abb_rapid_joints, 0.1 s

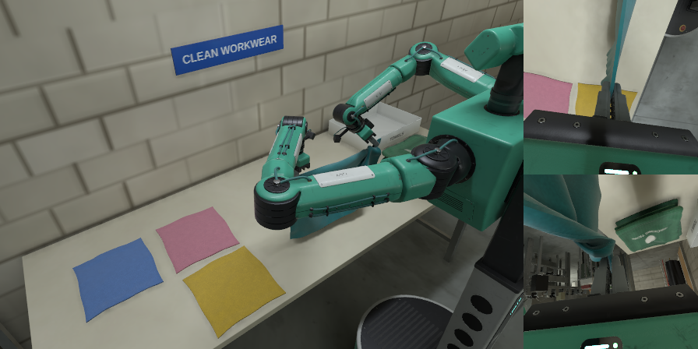R joints 104 4 -114 94 -65 109 -167, 468 -52 308, -25 -65 -72, 94 -34 -2, 5. L joints 98 75 -97 122 93 -90 -42, 460 373 316, -1 0 -100, -100 -1 1, 3. Torso joints 755. Base. Camera -283 970 1025, 69 -43 -58, -56 -83 -5
T_ROB_R: MoveAbsJ [104.0,3.6,-114.2,93.7,-65.5,108.9,-166.8], vmax, fine, tool0;
T_ROB_R: g_MoveTo 4.5;
T_ROB_L: MoveAbsJ [98.1,74.7,-97.3,122.5,92.5,-89.8,-41.5], vmax, fine, tool0;
T_ROB_L: g_MoveTo 2.9;
Set_torso [754.8];
Set_base [0.0,0.0,0.0];

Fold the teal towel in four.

T_ROB_R: MoveAbsJ [103.2,2.9,-115.4,87.3,-65.5,110.0,-169.0], vmax, fine, tool0;
T_ROB_R: g_MoveTo 1.6;
T_ROB_L: MoveAbsJ [97.4,71.8,-97.2,117.9,92.2,-89.1,-43.1], vmax, fine, tool0;
T_ROB_L: g_MoveTo 0.6;
Set_torso [756.6];
Set_base [0.1,-0.1,0.0];
